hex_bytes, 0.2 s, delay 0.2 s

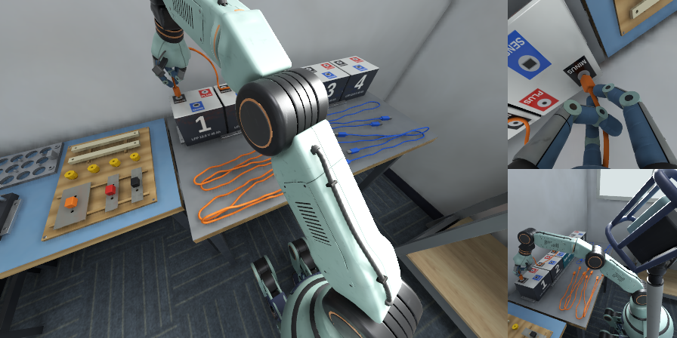R -252 270 539, -35 90 26, -73 -43 53, 17, tips 0 28 103, 9 5 147, -10 5 147. Base. Camera 448, 0 81 59, 100 0 0

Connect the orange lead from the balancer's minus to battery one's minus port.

8047C186F814804803F7E8008008007CA7F87FD8247F07F6800800800
